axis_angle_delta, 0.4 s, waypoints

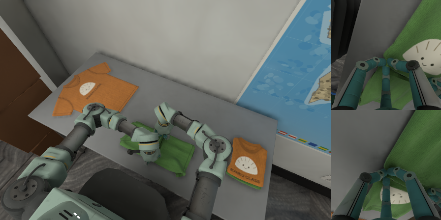R 517 27 17, 0 0 -100, -100 1 0, 3, tips 0 -4 146, 9 7 146, -11 8 145. L 369 27 16, 0 1 -100, 51 86 1, 2, tips 0 11 144, 7 -3 143, -8 -4 143. Base. Camera 160 -128 888, 49 21 -85, 43 -90 3

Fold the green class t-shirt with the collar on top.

right position: -0.2 -0.1 -0.3; gripper: 2.2; thumb: 0.0 2.3 -1.6; index: -2.9 -1.9 -2.3; middle: 2.4 -1.6 -1.8
left position: 0.2 0.0 -0.3; rotation: 0.02 0.93 0.36 0.1; gripper: 1.0; thumb: 0.0 -1.8 -1.1; index: -2.1 1.1 -1.6; middle: 2.2 1.2 -1.6
base: 0.0 0.0 0.0
